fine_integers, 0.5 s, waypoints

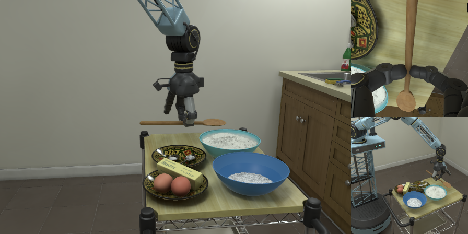R 741 459 72, 4 2 -100, -10 99 1, 3, tips 0 -17 157, 30 126 156, 0 10 159, -30 126 155. Camera 517 -546 392, 18 94 -28, 98 -19 0
74121,45919,7193,-1546,30994,260,300,0,-1660,15707,3034,12567,15608,0,970,15917,-3034,12627,15520

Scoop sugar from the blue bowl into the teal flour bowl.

72651,38307,14431,-1832,33292,-296,0,0,-462,14992,3034,12537,15636,0,-950,14768,-3034,12668,15476
